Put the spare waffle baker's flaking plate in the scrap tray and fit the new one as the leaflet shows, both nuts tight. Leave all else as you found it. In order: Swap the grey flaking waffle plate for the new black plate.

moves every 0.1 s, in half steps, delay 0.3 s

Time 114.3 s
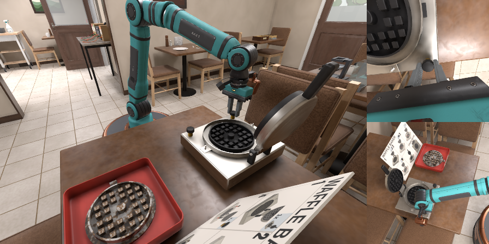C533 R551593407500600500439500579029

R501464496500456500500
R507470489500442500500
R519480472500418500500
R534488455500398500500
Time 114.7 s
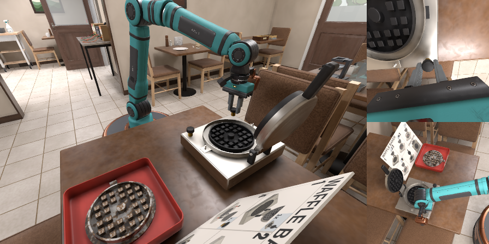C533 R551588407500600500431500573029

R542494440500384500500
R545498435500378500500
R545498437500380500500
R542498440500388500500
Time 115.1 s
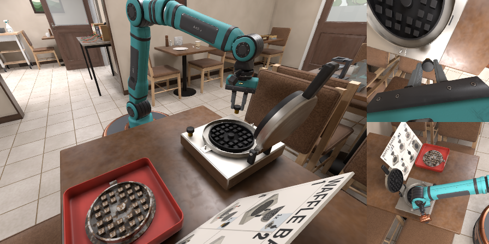C533 R556585402500600500404500530028

R533502453500410500500
R523506467498436500500
R511504482498464500500
hold
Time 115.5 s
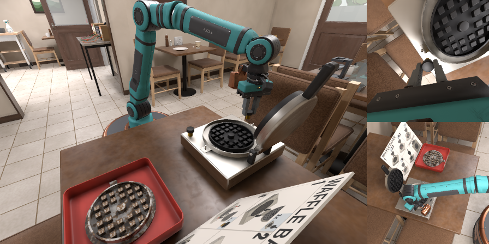C533 R564585391500600501408500460028

hold
hold
hold
R500506502
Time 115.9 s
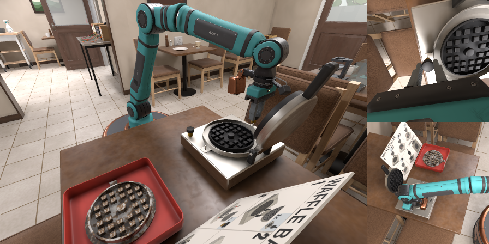C533 R566586388500600500419500441029

R500514502
R500520502
R498520501500506500500
R498514501500546498500
R498506501500590498500
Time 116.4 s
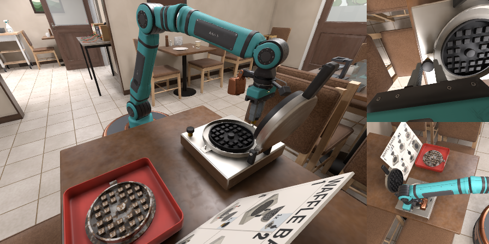C533 R566588388500600500419500441029

R498500501500622500500
R498500501500634500500
R498500501500638498500
R498500501500640498500
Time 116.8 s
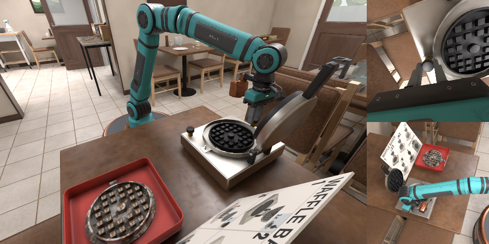C533 R566590388500600500404500470029

R498500501500640498500
R498500501500638500500
R498500501500638500500
R498500501500638500500
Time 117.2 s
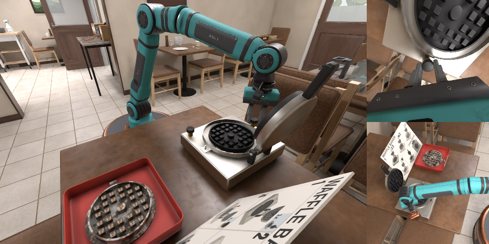C533 R566590388500600500414500550029

R498500501500640500500
R498500501500640500500
R498500501498638500500
R498500501498624500500
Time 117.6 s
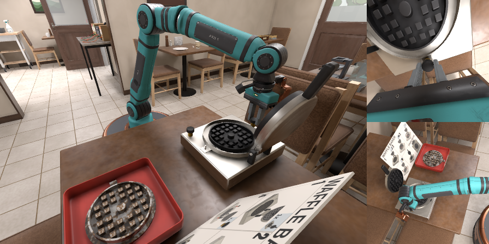C533 R566590388500600500479500598029

R498500501500546500500
R498498501500458500510
R498498501500392500509
R498498501500368500500
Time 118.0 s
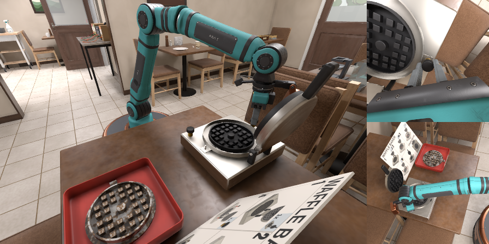C533 R566590388500600500554500584029

R498496501500362500500
R498496500500362500500
R498496500500362498500
R498496500500362498500
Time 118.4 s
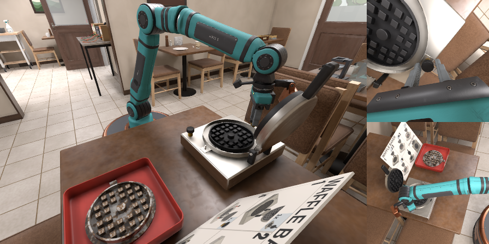C533 R566591388500600500488500599038

R498496501500362500500
R498496501500364500500
R498496501500364500500
R498496500500362500500
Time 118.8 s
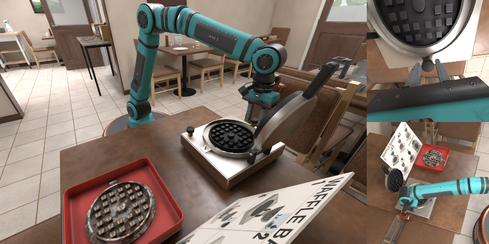C533 R566590388500600500418500557038

R498496501500362500500
R498496501500378502500
R498496501500456502500
R498496500500544500483
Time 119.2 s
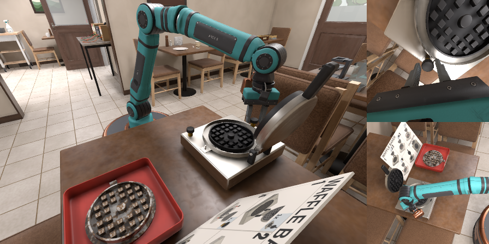C533 R566590388501600500401500488038

R498498500500608500500
R498498500500632500500
R498498501500638500500
R498498501500638500500
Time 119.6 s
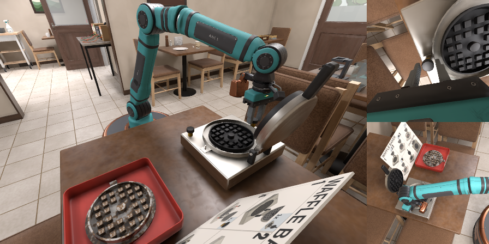C533 R566590388500600500404500471029

R498498501500638500500
R498498501500638500500
R498498501500638500500
R498498501500638500500
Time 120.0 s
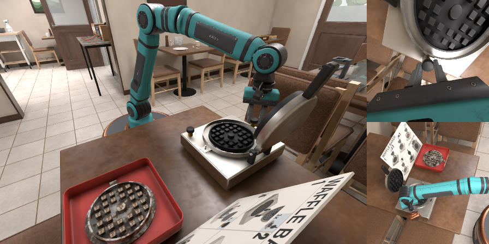C533 R566590388500600500414500551029

R498498501500638500500
R498498501500638500500
R498498501500638500500
R498498501500622500500
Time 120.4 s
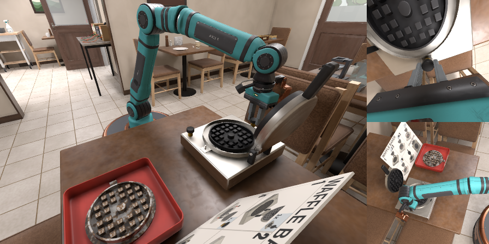C533 R566590388500600500480500598029

R498498501500544500500
R498498501500456500510
R498498501500392500509
R498498501500368500500
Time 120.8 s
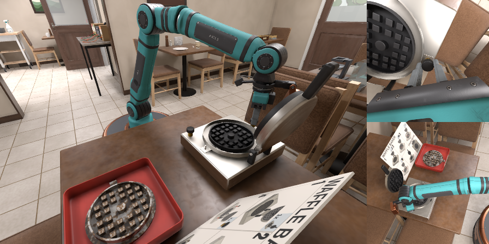C533 R566590388500600500554500584029

R498496501500362500500
R498496501500362500500
R498496501500362500500
R496496499500362500500
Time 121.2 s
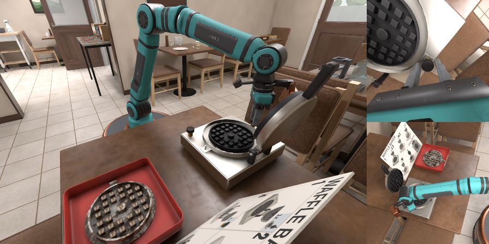C533 R566591388500600500498500600038

R496496499502362500500
R498498500502364500500
R498498501500364500500
R498498501500362500500
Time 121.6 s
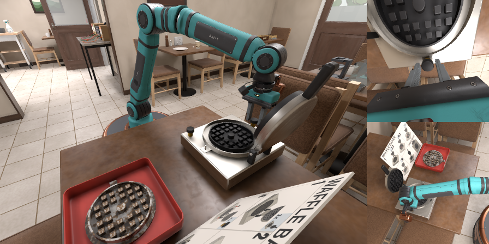C533 R566590388500600499424500565038

R498496501500362500500
R498496501500370500500
R498498500500410500500
R498496501500454500500
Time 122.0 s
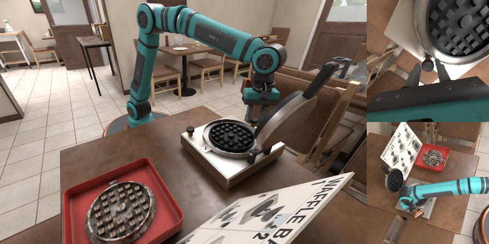C533 R566590388500600500401500488038

hold
hold
R498496500500500500500
hold
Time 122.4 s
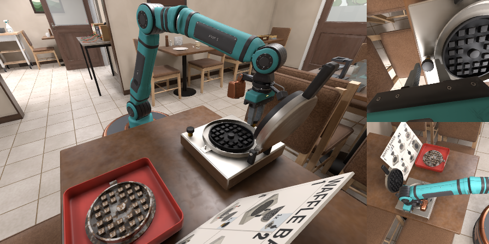C533 R566590388500600500419500441038

R498498500500508500483
R498498501500546500500
R498498501500590500500
R498498501500622500500
